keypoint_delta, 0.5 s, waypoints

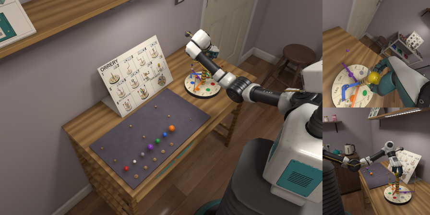R 258 905 1163, -1 100 0, 71 1 71, 34, tips 14 21 124, 24 70 125, 6 69 125, -10 43 55, -22 42 51. Base. Camera 1902, 0 75 67, 100 0 0

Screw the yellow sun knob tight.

R499499500487501505514501495t499496500i500503500m500504500r500499500l500500500 B501500500
